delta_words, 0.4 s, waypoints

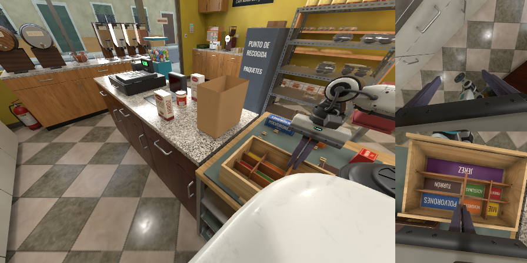R 335 375 293, -12 98 -12, -70 0 71, 4. L -451 381 -273, 0 100 0, -18 0 98, 128. Base. Head -40 38. Camera 474, 0 62 79, 100 0 0

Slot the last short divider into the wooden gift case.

R down 30 tipaway 0 close 4 B500500500
